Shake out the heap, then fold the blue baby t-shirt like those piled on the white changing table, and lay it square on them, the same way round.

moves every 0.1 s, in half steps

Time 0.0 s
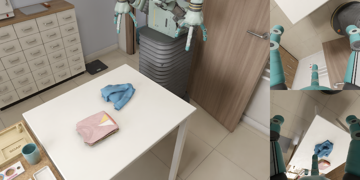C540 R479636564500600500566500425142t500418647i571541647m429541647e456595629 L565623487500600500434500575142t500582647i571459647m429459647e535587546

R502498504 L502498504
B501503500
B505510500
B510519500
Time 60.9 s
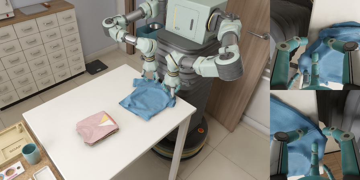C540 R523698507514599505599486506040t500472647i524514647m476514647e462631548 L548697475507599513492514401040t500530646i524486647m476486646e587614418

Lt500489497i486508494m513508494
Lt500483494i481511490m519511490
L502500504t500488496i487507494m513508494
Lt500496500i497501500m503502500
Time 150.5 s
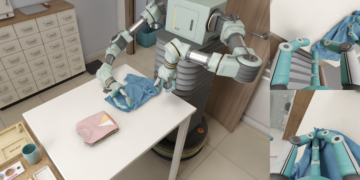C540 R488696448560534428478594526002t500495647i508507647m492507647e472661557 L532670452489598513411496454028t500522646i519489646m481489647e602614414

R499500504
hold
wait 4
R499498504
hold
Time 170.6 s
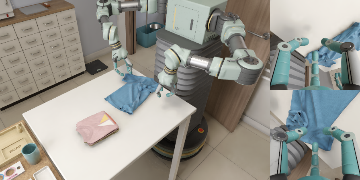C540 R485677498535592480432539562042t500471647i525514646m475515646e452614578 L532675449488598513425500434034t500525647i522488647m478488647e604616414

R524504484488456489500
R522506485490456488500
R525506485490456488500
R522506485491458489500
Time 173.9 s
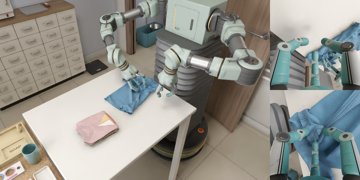C540 R504695489557582496418558506034t500475647i522513646m478513646e458629558 L532675449488598513425500434034t500525647i522488647m478488647e604616414

Rt500505500i496498500m504497500
Rt500505500i496498500m504497500
Rt500505500i496497500m504498500
Rt500505500i496497500m504498500
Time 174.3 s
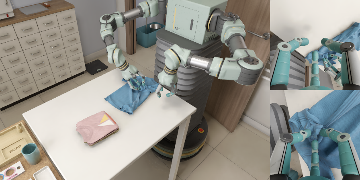C540 R504695489557582496418558506023t500482647i517510647m483510647e458629558 L532675449488598513425500434034t500525647i522488647m478488647e604616414

Rt500505500i496497500m504498500
Rt500505500i496498500m504498500
Rt500505500i496498500m504497500
Rt500505500i496498500m504497500
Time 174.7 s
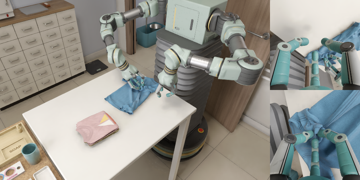C540 R504695489557582496418558506012t500488647i513507647m487507647e458629558 L532675449488598513425500434034t500525647i522488647m478488647e604616414

Rt500505500i496498500m504497500
Rt500505500i495497500m505498500
Rt500505500i495497500m505498500
Rt500506500i495497500m505497500
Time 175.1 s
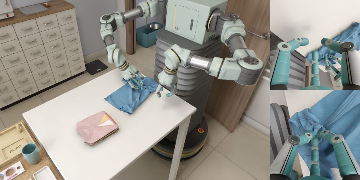C540 R504695489557582496418558506003t500493648i509506648m492505647e458629558 L532675449488598513425500434034t500525647i522488647m478488647e604616414

Rt500507499i494496499m505497499
Ri497497498m506497499
Rt500504498m507496499
Rt500508495i490493494m508496495
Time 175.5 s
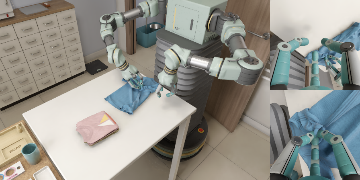C540 R504695489557582496418558506000t500495649i510507649m493504648e458629558 L532675449488598513425500434034t500525647i522488647m478488647e604616414

Rt500518489i477486485m519489485
Rt500527483i467480474m529483474
Rt500529480i465478469m532481470
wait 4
Ri467479470
hold
hold
hold
Ri467479471
hold
hold
hold
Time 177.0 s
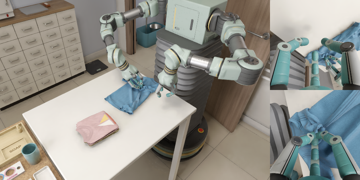C540 R504695489557582496418558506000t500496648i506505647m493503648e458629558 L532675449488598513425500434034t500525647i522488647m478488647e604616414

Ri468480472
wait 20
L500498500
L494500495503494503500t500503500i503499500m498498500
Ri471480474 L488502486506490505500
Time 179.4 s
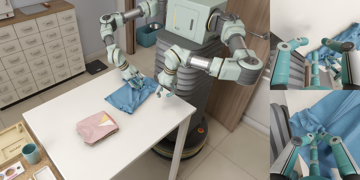C540 R504695489557582496418558506000t500496648i503506646m491501648e458629558 L531675448488598514426500433036t500527647i523487647m478487647e604616414

L484504479507484510500i502499500m498499500
L481506474509482511500
L479510475510480512500
L476510472513478512500
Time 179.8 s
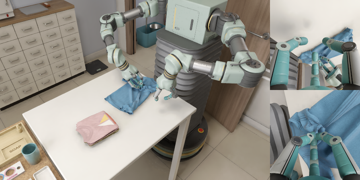C540 R504695489557582496418558506000t500496648i503506646m491501648e458629558 L528677444481597517432500427039t500528647i524487647m476486647e606619414

L475512471515478514500
L474512470515476514500
L472516468515476514500
L471518470516474515500
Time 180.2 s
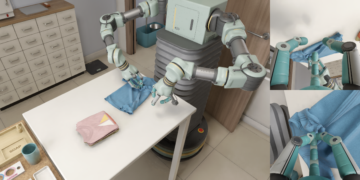C540 R504695489557582496418558506000t500496648i503506646m491501648e458629558 L522679439471593523443502418039t500528647i524487647m476486647e609624415

L469520468519472515500
L469522468520472516500
L466522469522470515500
L466524469523470516500
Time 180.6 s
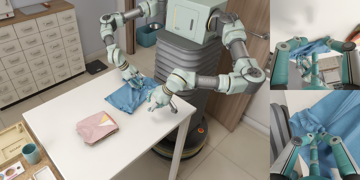C540 R504695489557582496418557506000t500496648i503506646m491501648e458629558 L517683433459587528457509410039t500528647i524486647m476486647e611629415

L462526473526468516500
L461528477529466516500
L457530484530466515500
L454530490530468515500
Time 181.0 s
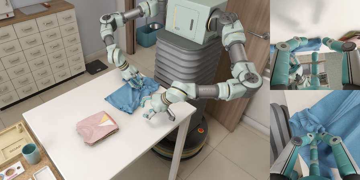C540 R504695489557582496418557506000t500496648i503506646m491501648e458629558 L509688430447578533473522406039t500528647i524486647m476486647e611636417

L453530497529472513500
L455528501524476512500
L458526507517482508500
L461524510511488505500
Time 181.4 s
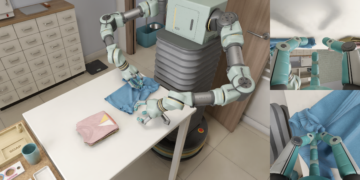C540 R504695489557582496418557506000t500496648i503506646m491501648e458629558 L502693430438570536484533407039t500528647i524486647m476486647e608643420

L462520517
L463518522503496503500
L459514532
L457514537
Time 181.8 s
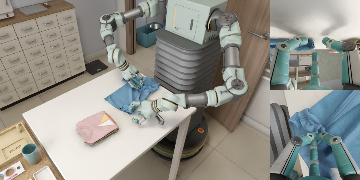C540 R504695489557582496418557506000t500496648i503506646m491501648e458629558 L495696433436568536486535408039t500528647i524486647m476486647e603646422

L467508532
hold
hold
hold
hold
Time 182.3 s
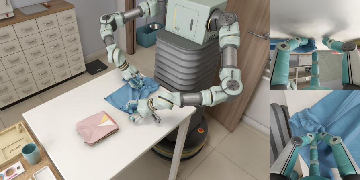C540 R504695489557582496418558506000t500496648i503506646m491501648e458629558 L492698437436568536486535408039t500528647i524486647m476486647e599648423

Lt500495500i495502500m505503500
L502498504
L504498507t500495500i495503500m505503500
L506498508t500495500i495503500m505503500
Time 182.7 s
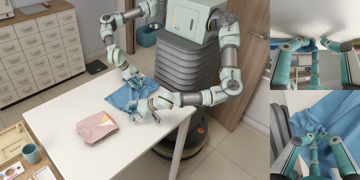C540 R504695489557582496418558506000t500496648i503506646m491501648e458629558 L492698437436568536486535408030t500523647i520488647m480489647e599648423

L507498507t500495500i495503500m505503500
L506496505t500495500i495503500m505503500
Lt500495500i495503500m505503500
Lt500495500i495503500m505503500
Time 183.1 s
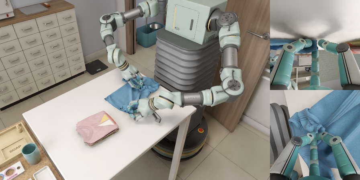C540 R504695489557582496418558506000t500496648i503506646m491501648e458629558 L493698437436568536486535408015t500516647i514492647m487492647e600648423

L502498504t500495500i495503500m506503500
Lt500495500i495503499m506503499
Lt500495500i494503499m506503499
Lt500495500i495503500m505503500
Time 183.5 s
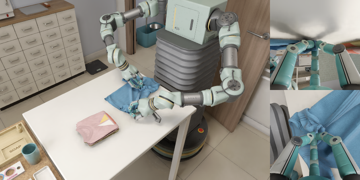C540 R504695489557582496418558506000t500496648i503506646m491501648e458629558 L493698438436568536486535407004t500511647i509495647m492495647e600648423

Lt500495500i495503500m505503500
Lt500494499i494503499m506504499
Lt500493499i492504498m508505498
Lt500493497i490505495m510506495
Lt500482490i477513484m523513484
Lt500473482i466519472m533519471
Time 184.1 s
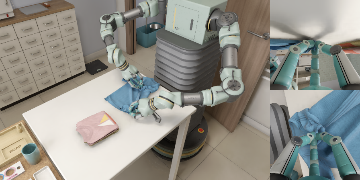C540 R504695489557582496418558506000t500496648i503506646m491501648e458629558 L493698438436568536486535408001t500508648i509496649m493496649e600648423

Lt500471480i463521468m536521467
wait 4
L500496503
hold
hold
R507492498507506496500 L500496503
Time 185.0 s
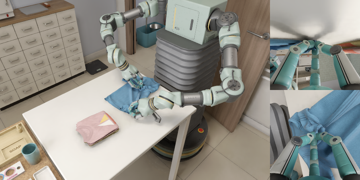C540 R504695489557582496418558506000t500496648i503506646m491501648e458629558 L493698438436568536486535408000t500507648i508496649m493497649e600648423

R511486494514512491500 L501494501
R515480490519518488500
R517478488521520487500 L501494499
R519476488522520488500e509492473 L501494499
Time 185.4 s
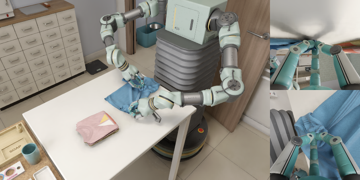C540 R506692487563578499424562519000t500496648i503506646m491501648e458630556 L493697437436568536486535408000t500508648i508496649m493497649e600648423

R521476487522522491500e509492473 L503494497
R522474485522522494500 L503492497
R524474484521522495500
R526474484521522495500 L503492497
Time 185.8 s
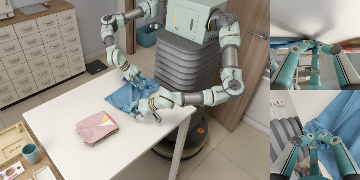C540 R510688484566575500430561537000t500496648i503506646m491500648e460628552 L493697437436568536486535408000t500507648i508496649m493497649e600647422

R528474482520520499500 L503494497
R529474483517518505500 L504494496
R529474483516516515500 L504494496
R529476483514514526500 L504494496
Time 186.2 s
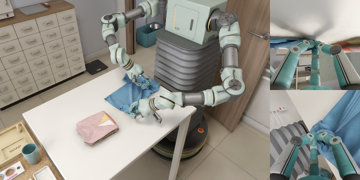C540 R514685481563577502432554550000t500496648i503507646m491500648e461626548 L493696435436568536486535408000t500507648i508496649m493497649e601647422

R529476483515510536500 L504492496
R529478483514508541500 L504494496
R529480483514506543500 L504494496
R531486482513504539500 L505494494
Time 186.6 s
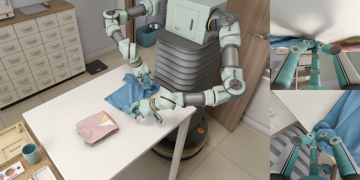C540 R518682478547588506426536556000t500496648i503507646m491500648e464616539 L494696434436568536486535408000t500507648i508496649m493497649e601647422

R533488482510504536500 L505494494
R535494480508504532500 L507494493
R536496479507504528500 L507494493
R537500478504504525500 L508494491
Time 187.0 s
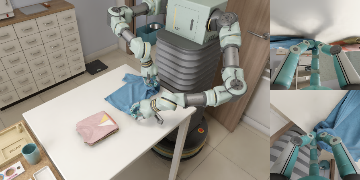C540 R523681474528595511422516560000t500496648i502507646m491500648e472608528 L495695433436568536486535408000t500507648i508496649m493497649e602646422

R537500475501504523500 L508494491
R528498482501504517500
hold
hold
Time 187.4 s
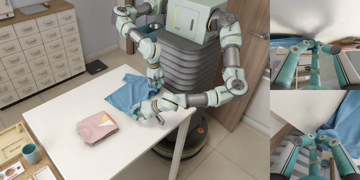C540 R527682470520597511422509562000t500497647i496509644m490498647e479605521 L496695431436568536486535408000t500507648i508496649m493497649e602646422

hold
Ri480476477
L500496503
hold
hold
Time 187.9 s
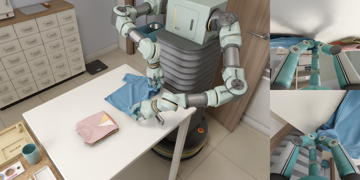C540 R527682470520597511422509562000t500499646i493509643m490496647e479605521 L495695431436568536486535408000t500507648i508496649m493497649e602646422

Ri482477478
hold
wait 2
Rm536490472
L500496503499500499500
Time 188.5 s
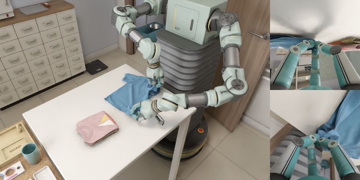C540 R527682470520597511422509562009t500508641i484507636m497488641e479605521 L495695431436568536486535408000t500507648i508496649m493497649e602646422

R497492506t500515488i493480487m527498480 L499494504497500497500
R496488507t500514489m525500482 L497492506494500495500
R493482510i494480488m526499482 L495490506493500493500
R493480510m528499480 L495490506493500490500
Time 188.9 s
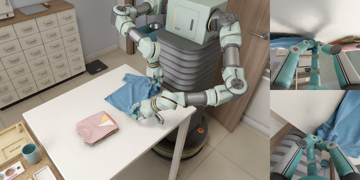C540 R527681471520597511422509562014t500512640i482507635m497487642e478604521 L495694431438570534487533407000t500508648i508496649m493497649e601645421

R490478510t500511490 L495490506491500489500
R493480510m529499478 L496488504493500490500
R495482509 L497490506491500492500
R496488507 L497490506494500495500i464520468
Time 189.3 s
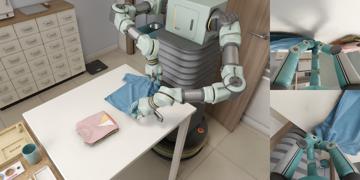C540 R525678472520597511422509562014t500512640i482507635m497486642e477602523 L494693432442575531488530405000t500508648i508496649m493497649e599642420

R497492506i495480489
L499496504
hold
hold
hold
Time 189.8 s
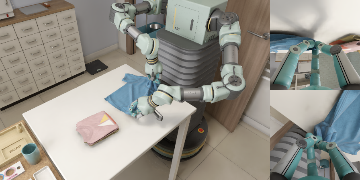C540 R525677472520597511422509562014t500511641i481507635m498486642e477602523 L494693432443576530489529405000t500508648i508496649m493497649e598641420

hold
R495498506493500496500m528499479 L499496504493500493500
R490498510487502493500 L496494507488500486500
R486500515483502489500 L493494510482500481500
R485500519481502488500 L492494512481500477500
